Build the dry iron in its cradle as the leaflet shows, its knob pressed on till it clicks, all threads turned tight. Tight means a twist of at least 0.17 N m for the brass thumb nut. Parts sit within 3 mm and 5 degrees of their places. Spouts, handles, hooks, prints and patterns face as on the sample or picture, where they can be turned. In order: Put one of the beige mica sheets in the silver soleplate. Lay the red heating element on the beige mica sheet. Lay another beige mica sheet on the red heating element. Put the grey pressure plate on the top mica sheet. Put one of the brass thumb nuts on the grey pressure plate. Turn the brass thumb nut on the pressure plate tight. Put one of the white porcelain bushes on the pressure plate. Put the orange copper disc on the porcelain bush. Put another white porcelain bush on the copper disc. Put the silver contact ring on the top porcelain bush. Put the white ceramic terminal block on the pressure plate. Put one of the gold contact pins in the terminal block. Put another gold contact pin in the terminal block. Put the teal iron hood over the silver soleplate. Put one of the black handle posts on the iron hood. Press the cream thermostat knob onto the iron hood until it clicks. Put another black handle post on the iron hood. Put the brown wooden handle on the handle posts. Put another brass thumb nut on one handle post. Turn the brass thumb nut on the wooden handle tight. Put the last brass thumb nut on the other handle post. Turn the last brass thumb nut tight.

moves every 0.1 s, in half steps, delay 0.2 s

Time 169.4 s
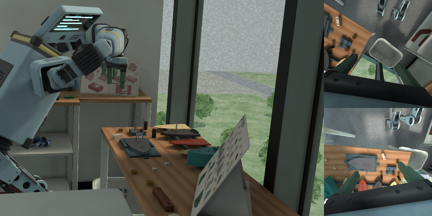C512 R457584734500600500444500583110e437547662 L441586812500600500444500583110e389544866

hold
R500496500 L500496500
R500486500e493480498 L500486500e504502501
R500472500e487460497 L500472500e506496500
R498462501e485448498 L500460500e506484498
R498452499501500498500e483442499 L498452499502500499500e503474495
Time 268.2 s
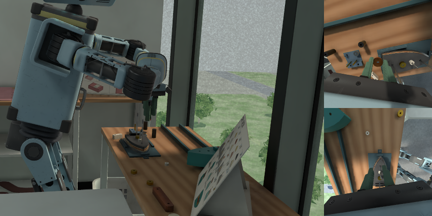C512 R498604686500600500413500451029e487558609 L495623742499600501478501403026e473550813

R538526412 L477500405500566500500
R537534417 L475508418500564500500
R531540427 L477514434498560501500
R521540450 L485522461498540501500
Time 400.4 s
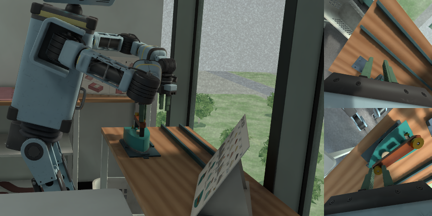C512 R489613700500600500519500598023e492563623 L512618779499600501570502428028e461543831

hold
R502500501
R505500503
R507500504
R509500504500502500500
hold
R507500502500502500511
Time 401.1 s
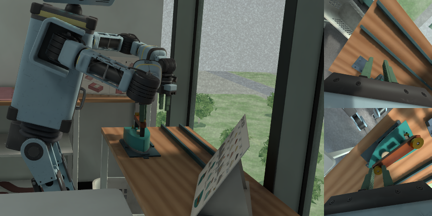C512 R490613701500600500518500598023e492563623 L512618779499600501570502428028e460543831

hold
hold
hold
hold
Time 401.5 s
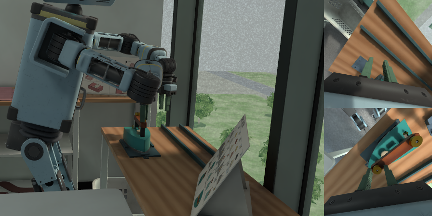C512 R491613701499600500519500598034e492563623 L512618779499600501570502429028e461543831

hold
R500472500
R502444493500500500511
R504430470
R506430440
R511438420
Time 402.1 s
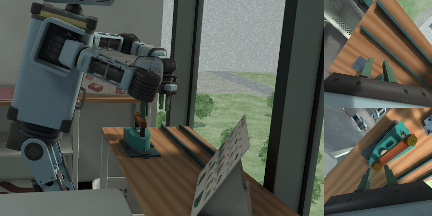C512 R491607701500600500519500598042e493560623 L512618779499600501570501428028e461543831

R512454411500500500515e466462416
R511468407
R512478409
R508498431
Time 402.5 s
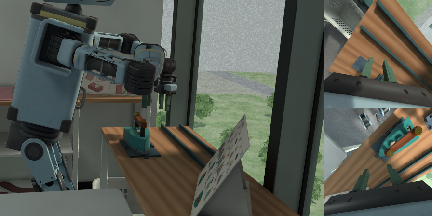C512 R493594685500600501519499598059e488552608 L512618779499600501570501428028e460543831

R505512457
R503510481
hold
R500500500
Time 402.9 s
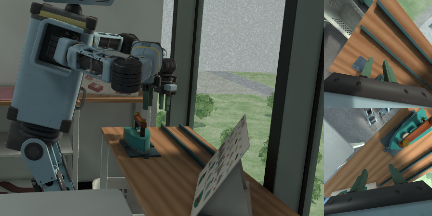C512 R495592669500600501519499598060e478550594 L512618779499600501570502428028e460543831

hold
hold
hold
hold
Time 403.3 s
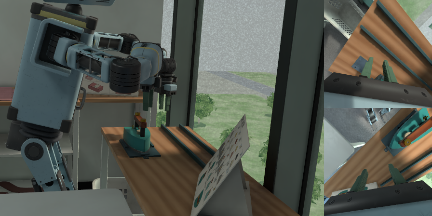C512 R495592669500600500519500598060e478550594 L512618779499600501570502429028e460543831

hold
hold
hold
hold
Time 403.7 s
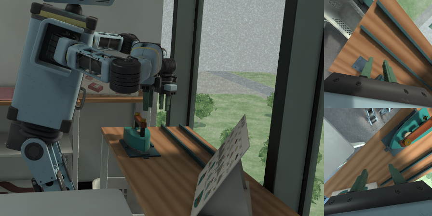C512 R495592669500600500519500598060e478550594 L512618779499600501570502429028e460543831

done
